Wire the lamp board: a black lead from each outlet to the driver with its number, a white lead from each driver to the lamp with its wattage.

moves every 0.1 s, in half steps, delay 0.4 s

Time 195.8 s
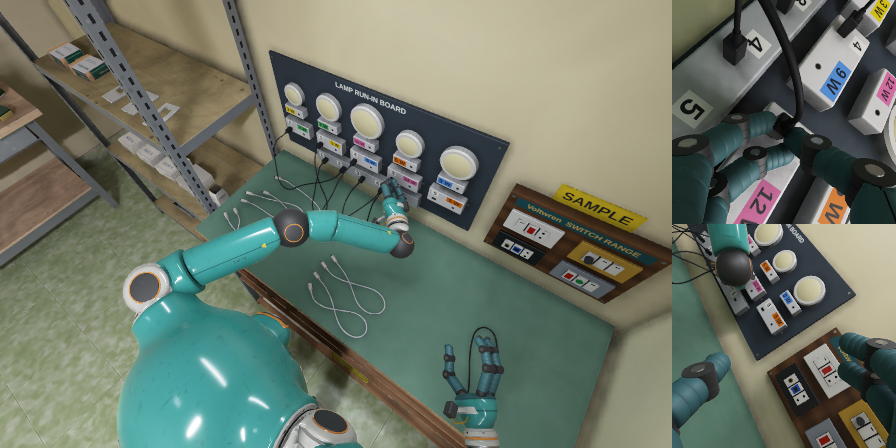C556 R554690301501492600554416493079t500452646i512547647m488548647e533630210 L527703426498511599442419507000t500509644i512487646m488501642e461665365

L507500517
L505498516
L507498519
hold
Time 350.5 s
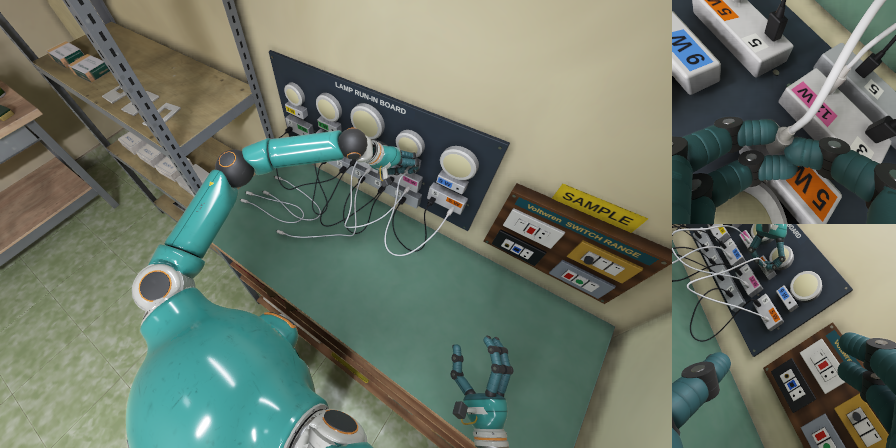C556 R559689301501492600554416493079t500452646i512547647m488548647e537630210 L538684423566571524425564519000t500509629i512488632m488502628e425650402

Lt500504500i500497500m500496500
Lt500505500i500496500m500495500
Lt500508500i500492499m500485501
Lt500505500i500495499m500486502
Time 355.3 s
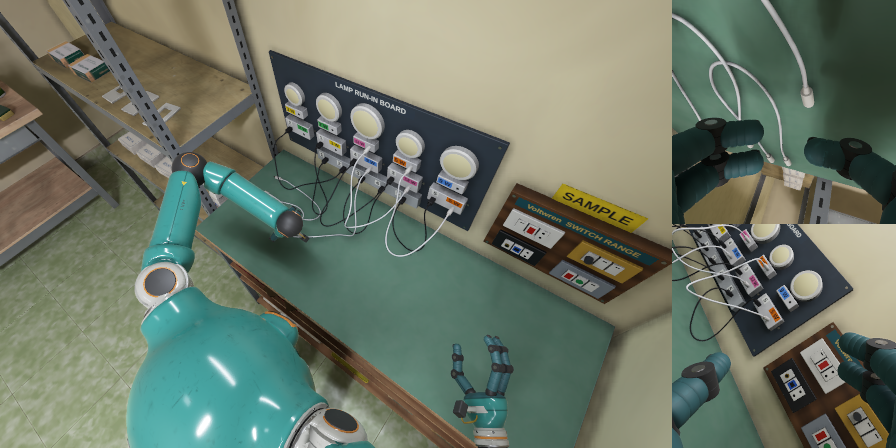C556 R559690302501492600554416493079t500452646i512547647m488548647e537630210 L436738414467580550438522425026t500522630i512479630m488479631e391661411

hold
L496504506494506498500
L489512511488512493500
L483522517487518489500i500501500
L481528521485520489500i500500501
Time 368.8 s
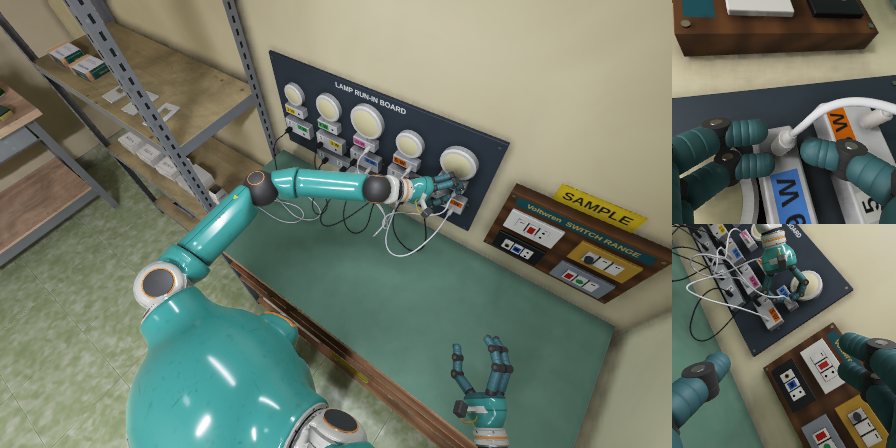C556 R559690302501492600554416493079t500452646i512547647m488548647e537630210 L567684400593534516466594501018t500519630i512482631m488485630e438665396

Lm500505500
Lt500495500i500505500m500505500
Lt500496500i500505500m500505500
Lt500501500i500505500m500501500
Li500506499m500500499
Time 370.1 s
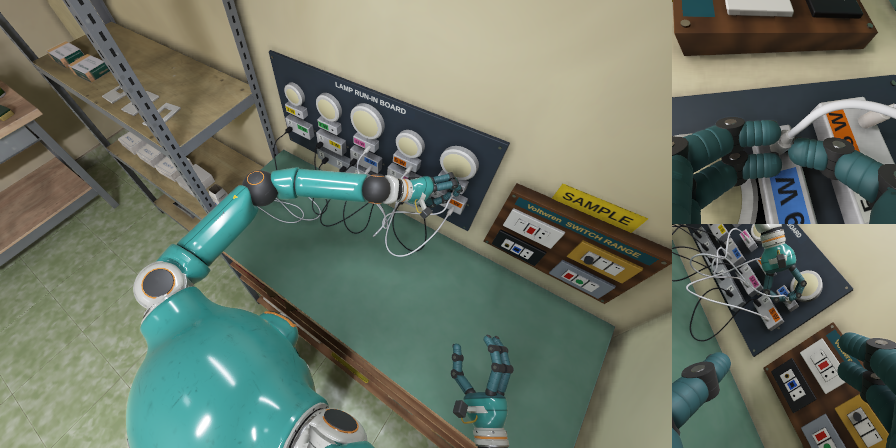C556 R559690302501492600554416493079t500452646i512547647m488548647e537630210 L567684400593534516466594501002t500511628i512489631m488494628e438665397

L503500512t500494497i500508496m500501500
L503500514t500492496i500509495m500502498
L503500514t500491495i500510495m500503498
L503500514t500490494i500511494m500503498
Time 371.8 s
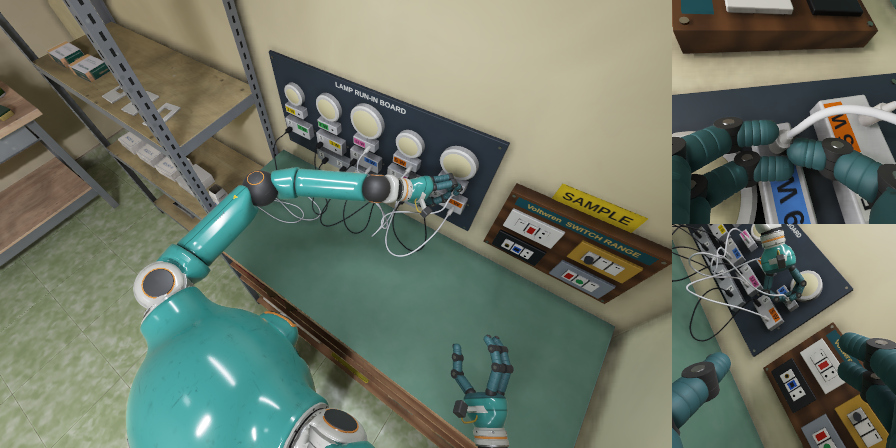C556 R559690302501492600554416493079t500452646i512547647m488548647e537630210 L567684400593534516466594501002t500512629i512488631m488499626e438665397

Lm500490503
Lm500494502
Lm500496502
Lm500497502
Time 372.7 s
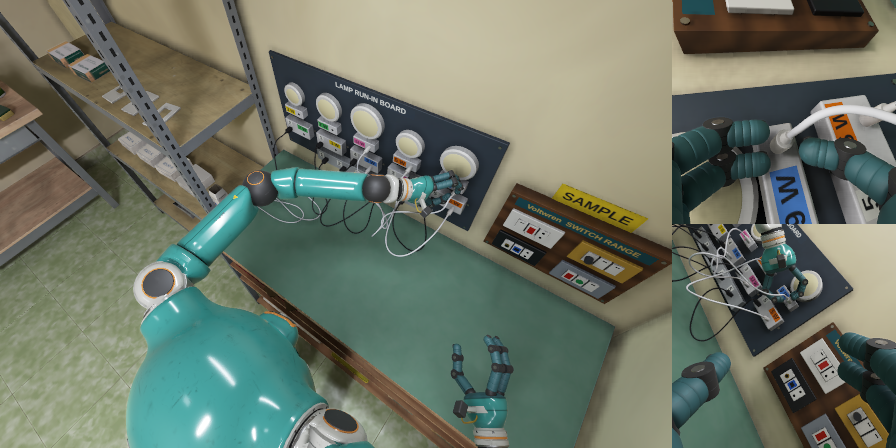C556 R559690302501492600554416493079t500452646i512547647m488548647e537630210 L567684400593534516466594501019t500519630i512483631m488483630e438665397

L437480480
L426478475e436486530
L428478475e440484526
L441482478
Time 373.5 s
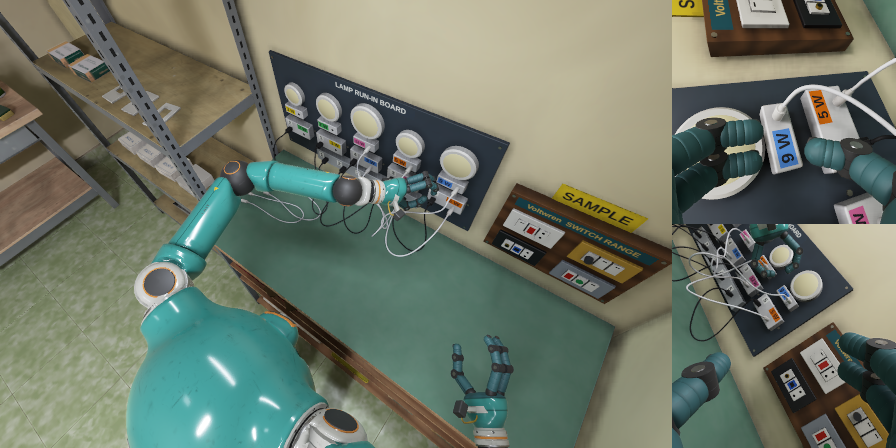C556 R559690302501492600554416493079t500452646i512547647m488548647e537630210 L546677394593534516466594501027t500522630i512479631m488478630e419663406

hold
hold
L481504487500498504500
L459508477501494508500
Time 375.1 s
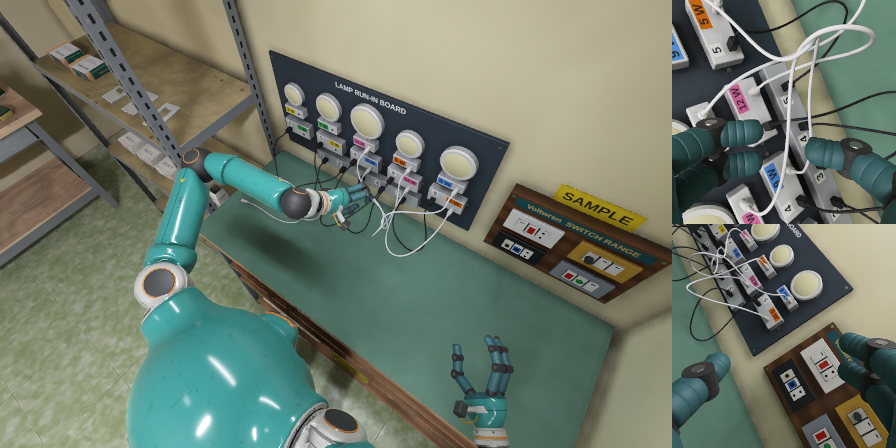C556 R559690302501492600554416493079t500452646i512547647m488548647e537630210 L499691402563563547435575488026t500522630i512479631m488479630e396653409

L413536544497478520500e448496494
L415536544497478518500e453492491
L413536544499478516500
L415536544499480516500
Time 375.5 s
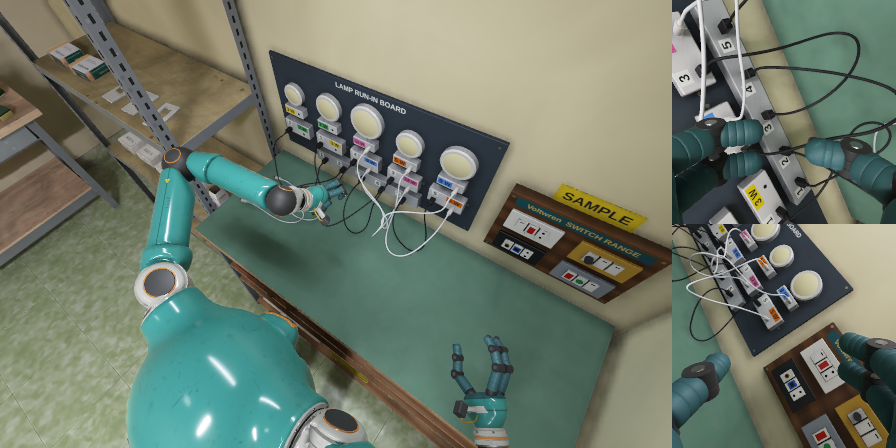C556 R559690302501492600554416493079t500452646i512547647m488548647e537630210 L479699412544571555427564476026t500522630i512479631m488479630e384653409

L413538544497480516500
L413536544497478516500
L413536544497478516500
L413538542497478516500
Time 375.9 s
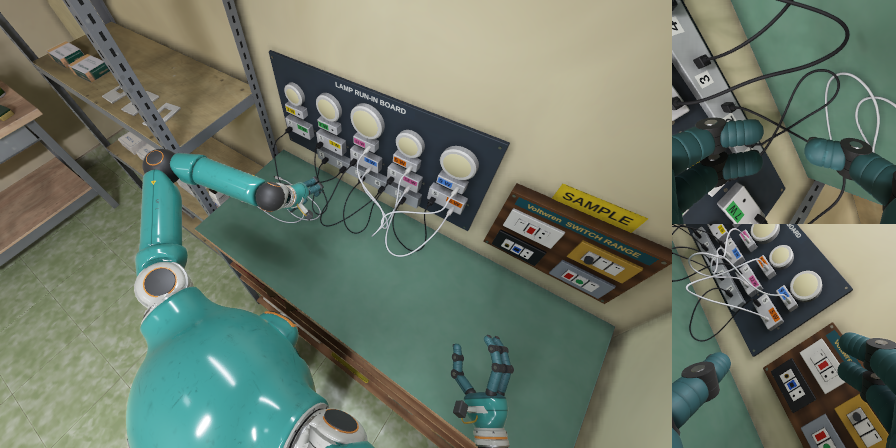C556 R559690302501492600554416493079t500452646i512547647m488548647e537630210 L460707422526576559424554463026t500522630i512479631m488479630e373653407

L411540542497480516500
L413538542497480514500
L413540542497478514500e469496488
L413540542497478514500
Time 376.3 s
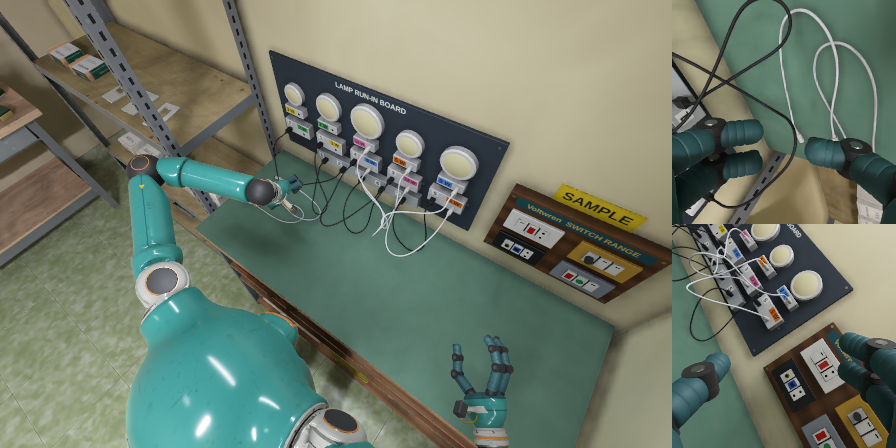C556 R559690302501492600554416493079t500452646i512547647m488548647e537630210 L440715432507580560425544450026t500522630i512479631m488479630e363654404

L413540540497478514500
L413542538497478514500
L415546536495478514500
L419548535495476516500
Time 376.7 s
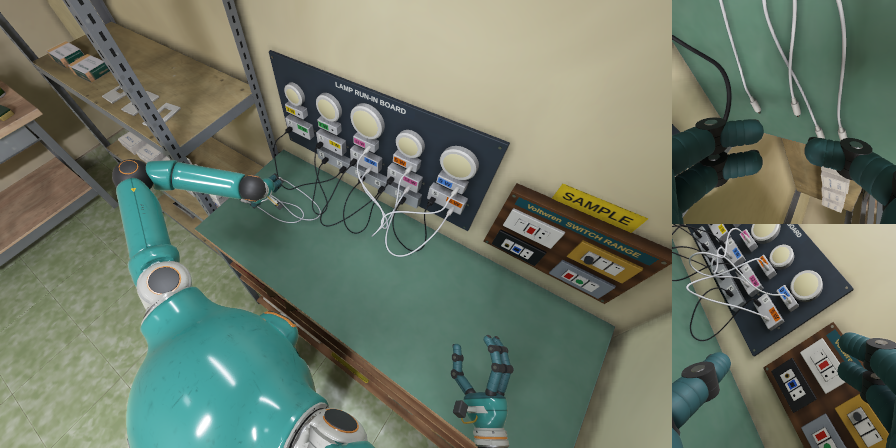C556 R559690302501492600554416493079t500452646i512547647m488548647e537630210 L420724441489581557430535437026t500522630i512479631m488479630e355654401

L438544526495478514500
L461538517495482510500
L481524509498490506500
L494508502
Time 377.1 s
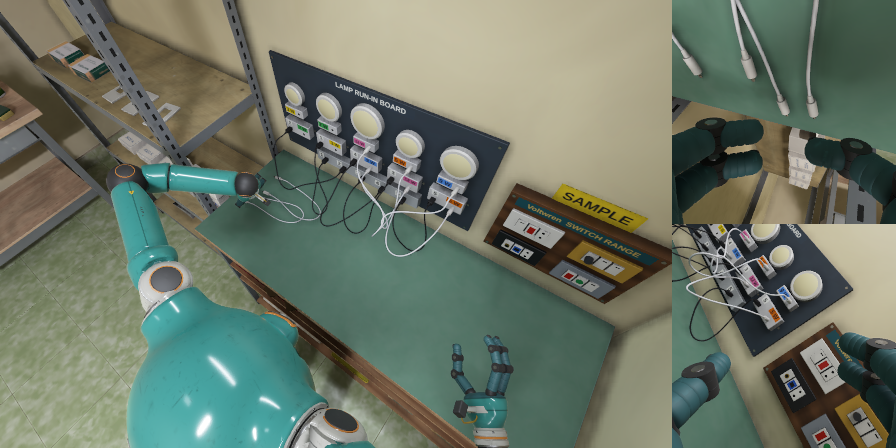C556 R559690302501492600554416493079t500452646i512547647m488548647e537630210 L401734449470581551439525425026t500522630i512479631m488479630e353657400

hold
hold
L493514510
L485530519t500498500i500502500m500503500
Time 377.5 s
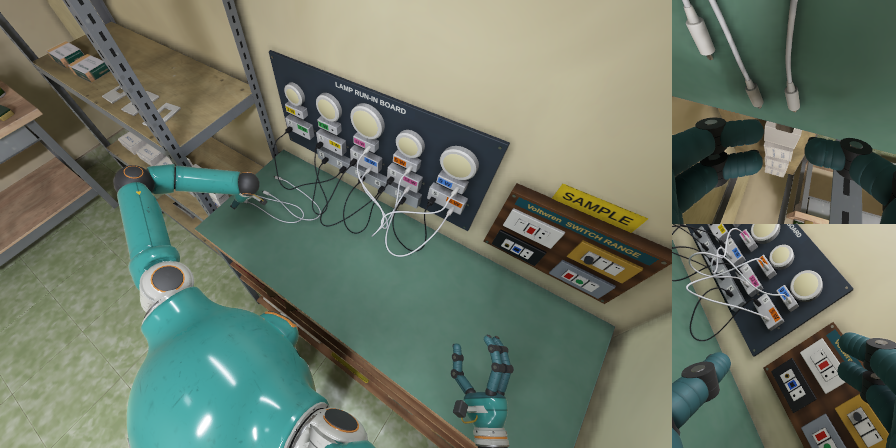C556 R559690302501492600554416493079t500452646i512547647m488548647e537630210 L395740452462580546445520419026t500522630i512479631m488479630e354659401

L485540521500502500500t500497499i500502499m500502499
L489540517t500498500i500502500m500502500
L491534509t500498499i500502499m500501500
L496526506t500499500i500501500e508508505
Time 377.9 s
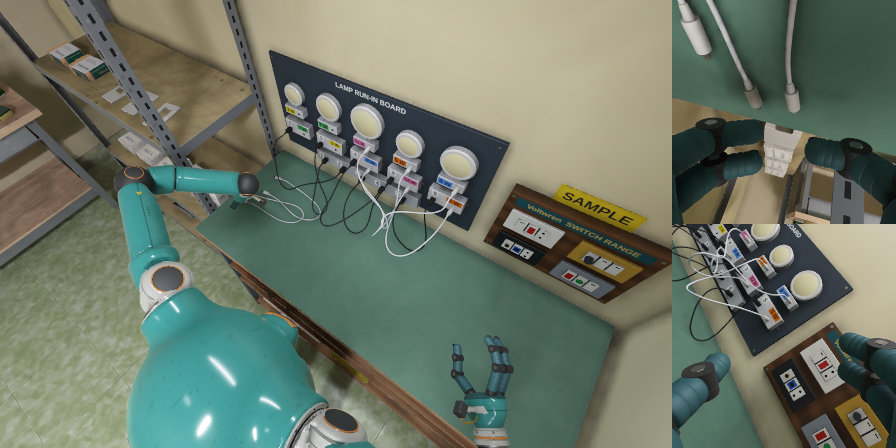C556 R559690302501492600554416493079t500452646i512547647m488548647e537630210 L393743453462580546445520419026t500522630i512479631m488479630e354661401

L498518502t500499499i500502499m500502499e510502505
L500512502t500501500i500500501m500500501
L500508500
Lt500501501m500500501
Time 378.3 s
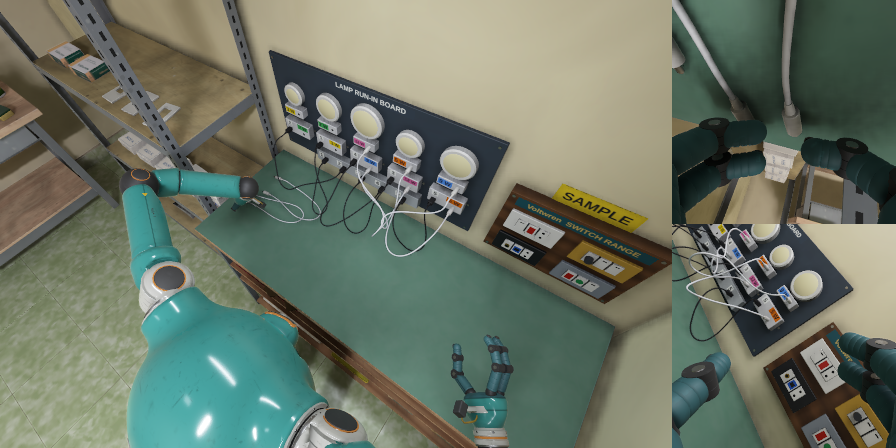C556 R559690302501492600554416493079t500452646i512547647m488548647e537630210 L391751456462580546444520420021t500519629i512481630m488481630e356664402

hold
hold
L500506500
L500510500t500495500i500505500m500505500
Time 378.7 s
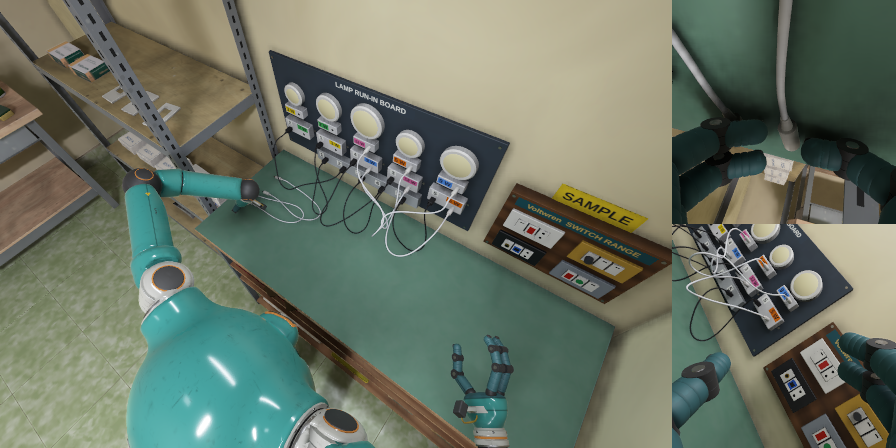C556 R559690302501492600554416493079t500452646i512547647m488548647e537630210 L392752456462580547444521420022t500520629i512481631m488481631e357664403

L500508500
L500504500t500495500i500506500m500505500
Lt500497500i500506500m500505500
Lt500497500m500505500
Lt500497500i500506499m500505500
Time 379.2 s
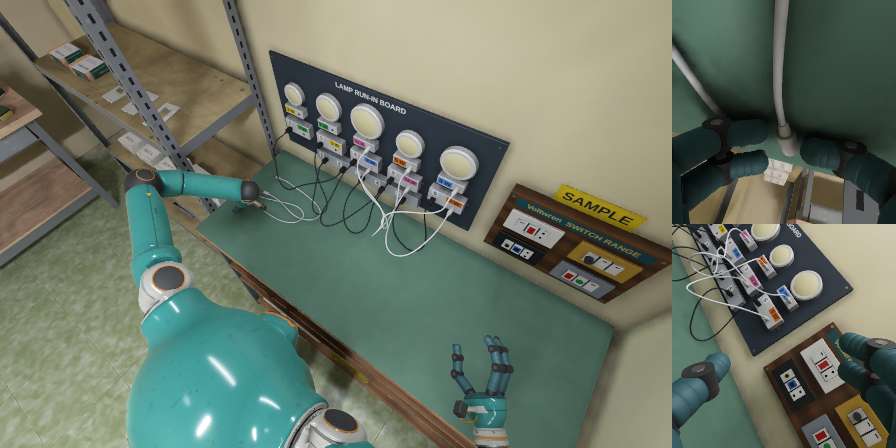C556 R559690302501492600554416493079t500452646i512547647m488548647e537630210 L392753456462580547444521420016t500517630i512483631m488485631e357665403

Lt500496500i500507499m500506500
Lt500496500m500506500
Lt500496500
Lt500496496i500504497m500504497
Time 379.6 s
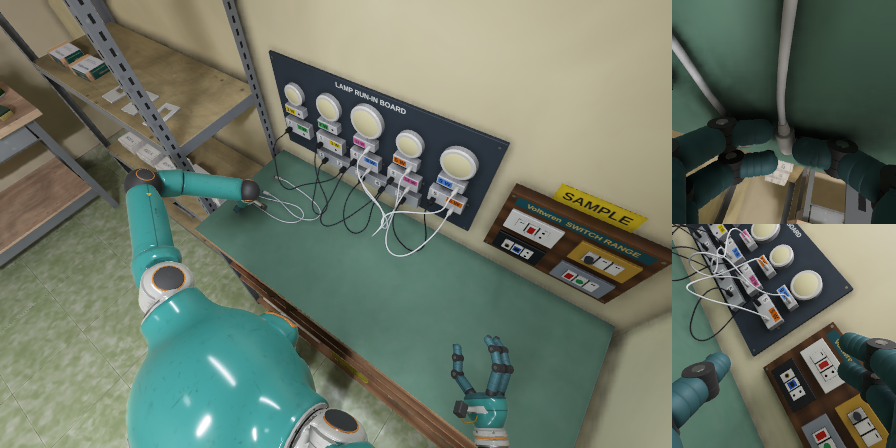C556 R559690302501492600554416493079t500452646i512547647m488548647e537630210 L392753457463580547444521420008t500513630i512485632m488490631e357665403

Lt500491492i500507495m500506495
Lt500488490i500511493m500508493
Lt500490493m500506496
Lt500490494i500513495m500505498
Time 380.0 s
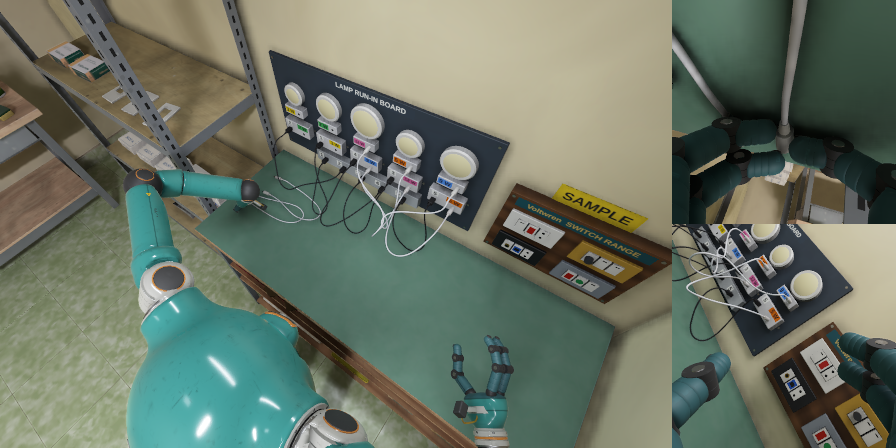C556 R559690301501492600554416493079t500452646i512547647m488548647e537630210 L392753456463580547444521420003t500511630i512487631m488495631e357664403

hold
Lt500490494i500513495m500505498
Li500514494
hold
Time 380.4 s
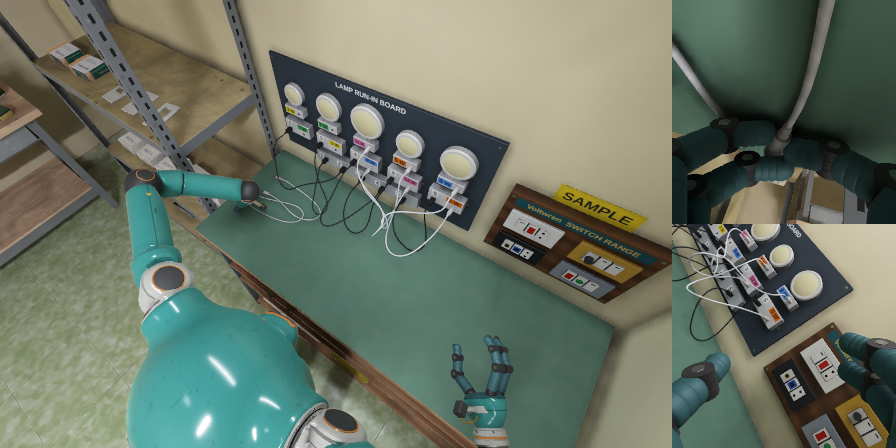C556 R559690302501492600554416493079t500452646i512547647m488548647e537630210 L392754456462580547444521420000t500508628i512487630m488500627e357665403

hold
Lt500489493m500505497
L498498500
L496488500
L494474504496502498500t500490493i500513494m500504497
L490460503491504491500t500492495i500511496m500503499
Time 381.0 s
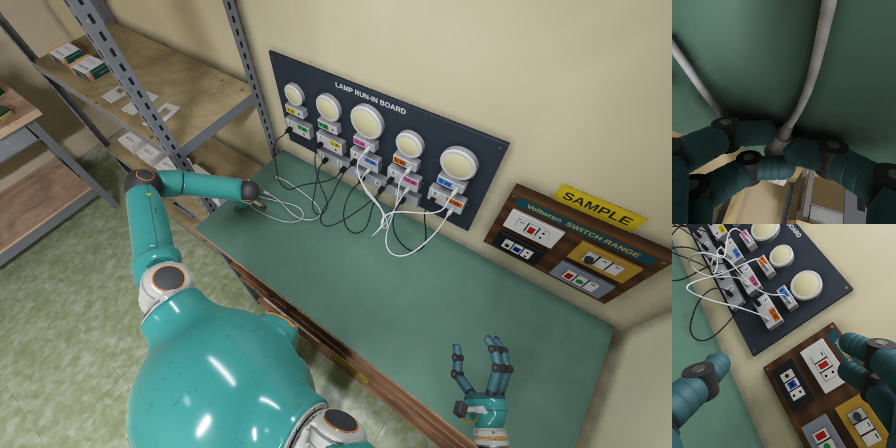C556 R559690302501492600554416493079t500452646i512547647m488548647e537630210 L392753456463580547444521420000t500508629i512487630m488500628e357665403

L495448492483504485500
L512438473477506482500i500511495
L531438452475508482500t500493495i500510495m500501498
L546444437477508484500t500494496i500509496m500500499
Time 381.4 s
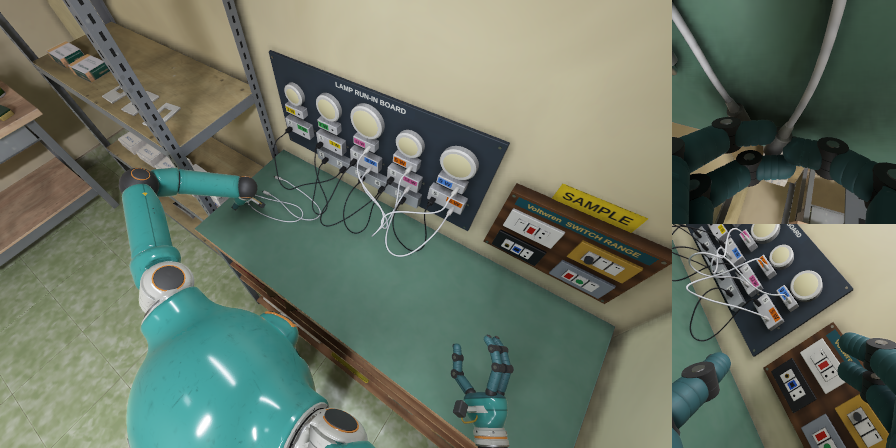C556 R559690302501492600554416493079t500452646i512547647m488548647e537630210 L390748457465583544444519420000t500508629i512487631m488501628e353661401

L555452430481508489500t500493495m500501499
L561460430483508491500t500492494i500511495m500503498
L563462428484508493500t500490493i500512494m500504498
L565464428486506495500t500489492i500513493m500505497
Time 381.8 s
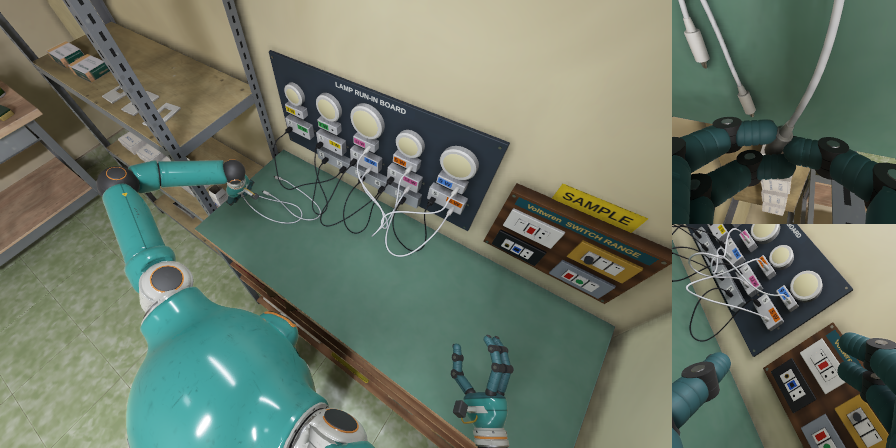C556 R559690302501492600554416493079t500452646i512547647m488548647e537630210 L397735447479593531441513420000t500509630i512488632m488500628e347654396

L569466431488506495500t500490493i500512494m500504497e527494516
L571468431488508495500t500491494i500511495m500503498e533492518
L571468431488510495500t500492494e541494521
L571470431490510497500e549496523
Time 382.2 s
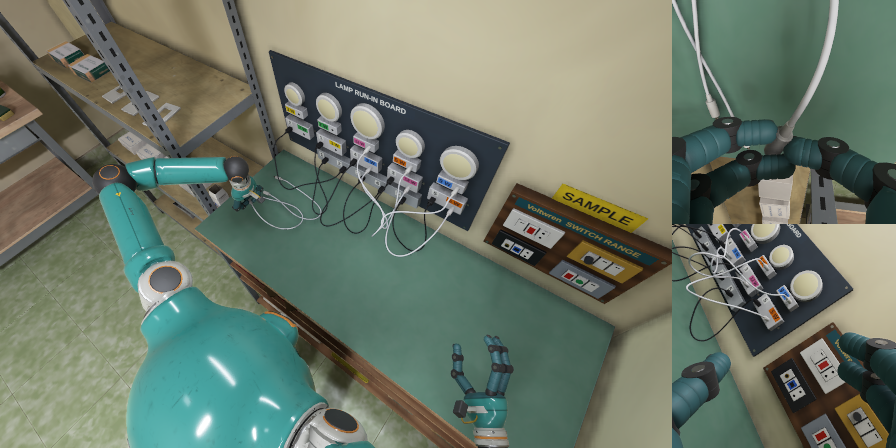C556 R559690302501492600554416493079t500452646i512547647m488548647e537630210 L410726430485597521437508423000t500509630i512488632m488501628e349652396

L573468433492510497500t500493495i500510495m500501499
L575470435492512499500t500492494m500502498
L577470435492512499500
L578472437494512500500
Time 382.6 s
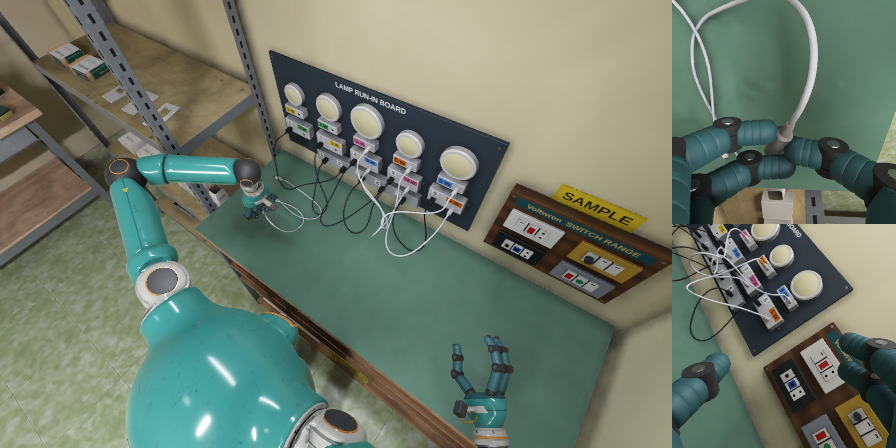C556 R559690302501492600554416493079t500452646i512547647m488548647e537630210 L426719415490598515432504427000t500509630i512488632m488501628e358650401

L580472439496516498500
L584472442496518498500e591488512
L586472448498520500500
L589472452500522500500
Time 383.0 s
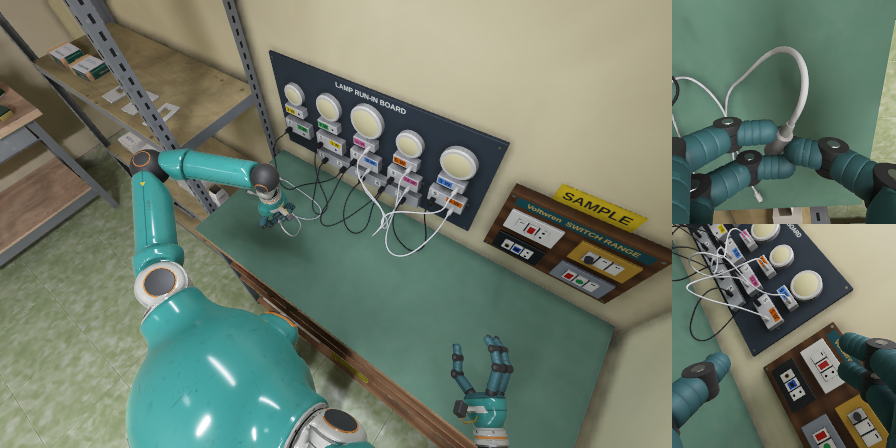C556 R559690302501492600554416493079t500452646i512547647m488548647e537630210 L442712400491599511426500433000t500509630i512488632m488500628e374650407

L591474464502526500500
L587476482504532500500
L576482505508534499500
L560490530510534497500
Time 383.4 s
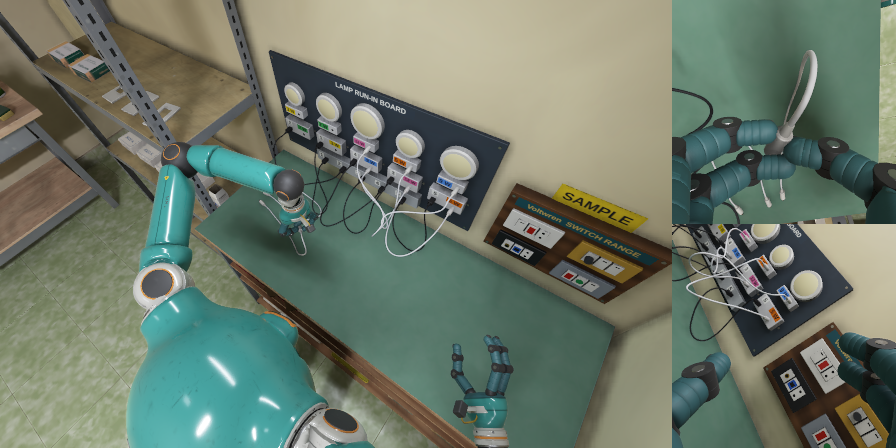C556 R559690302501492600554416493079t500452646i512547647m488548647e537630210 L461706388493599511416500446000t500509630i512488632m488500628e395648408

L542498555512534497500t500495497i500508496m500500499e512498497
L523504576514534495500e488502503
L508506591514534495500t500494496e465510510
L495512600512530495500t500493495i500510495m500502499e455512511
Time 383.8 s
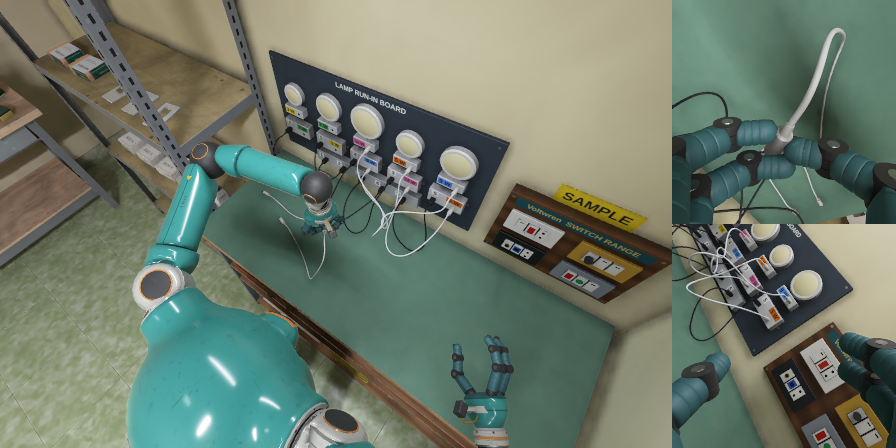C556 R559690302501492600554416493079t500452646i512547647m488548647e537630210 L478702389497598517405502468000t500509630i512488632m488500628e410647406

L487514603512526495500t500491494i500511494m500503498
L481516601512524495500
L477514601510524495500
L475516601510522495500t500492494
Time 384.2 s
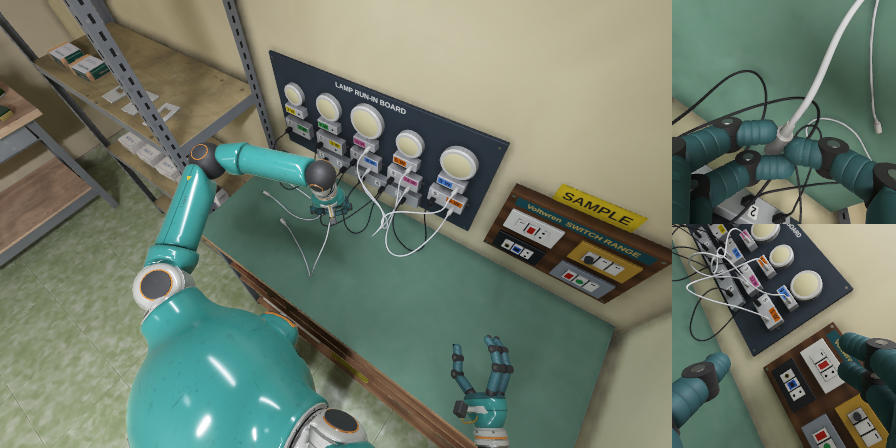C556 R559689302501492600554416493079t500452646i512547647m488548647e537630210 L482704408506596526401508493000t500509630i512488632m488500628e405649408

L473518598510522495500
L473516596510522495500
L476514589510518495500
L483512571508516495500
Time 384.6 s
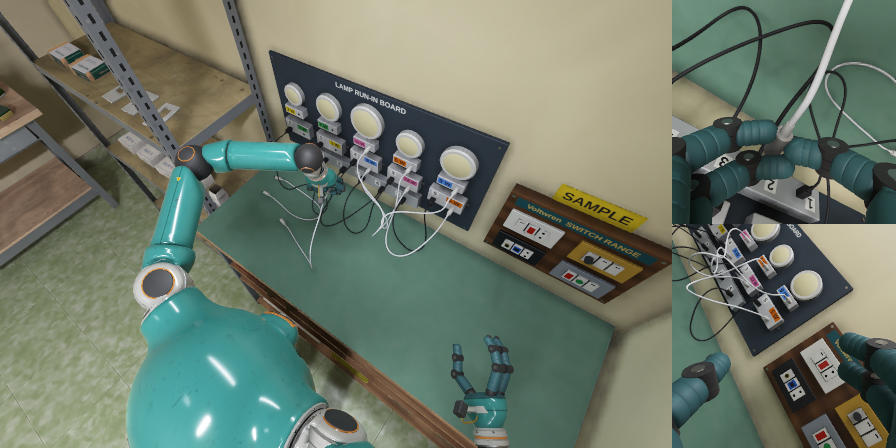C556 R559690302501492600554416493079t500452646i512547647m488548647e537630210 L477707431515594532401512511000t500509630i512488632m488500628e394653409

L493506548504512496500
L497502522
hold
hold
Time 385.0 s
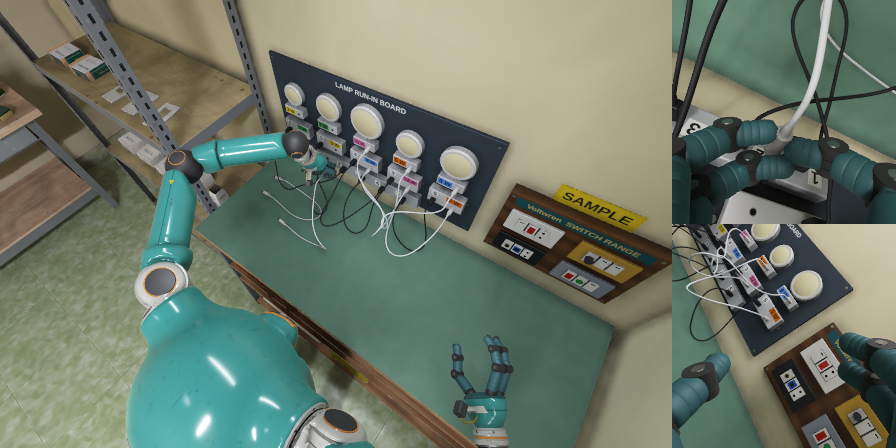C556 R559690302501492600554416493079t500452646i512547647m488548647e537630210 L473710450523591535405514526000t500509630i512488632m488500628e387657410

hold
hold
hold
hold
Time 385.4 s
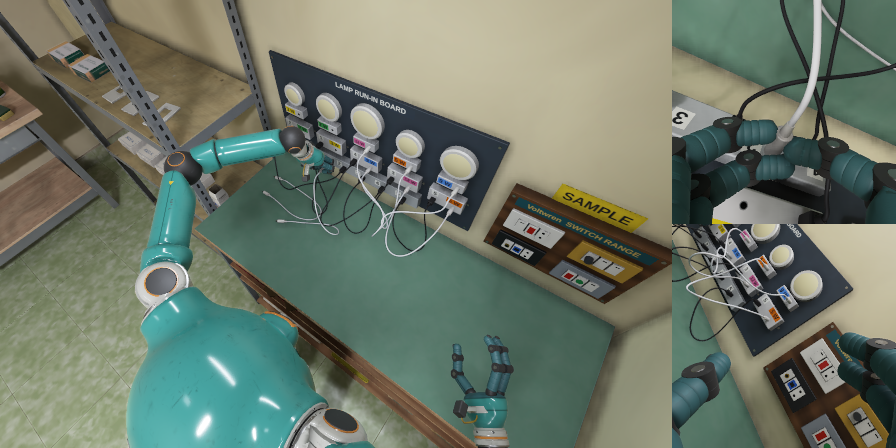C556 R559690302501492600554416493079t500452646i512547647m488548647e537630210 L473711453525590535405515528000t500509630i512488632m488500628e386657410

hold
hold
hold
hold
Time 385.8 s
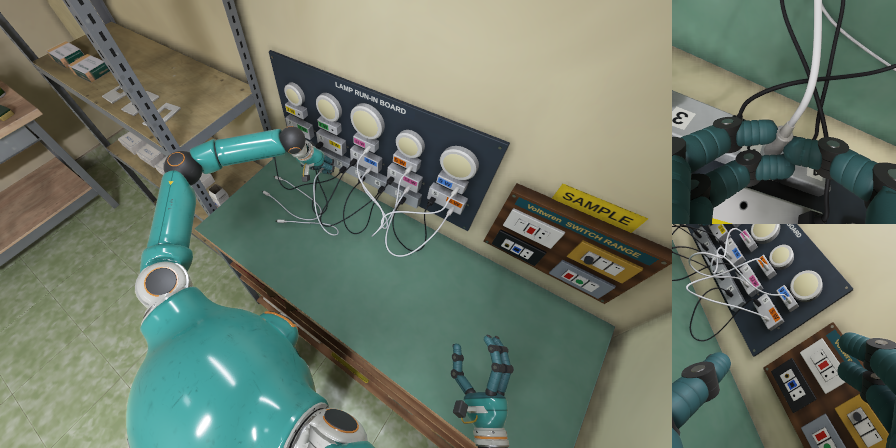C556 R559690302501492600554416493079t500452646i512547647m488548647e537630210 L473711453525590535405515528000t500509630i512488632m488500628e386657410

hold
L509488513502502498500e506488498
L516478525504502498500e516490499
L520478529504502498500e520496499
L520484529504502498500
L516488525504502498500
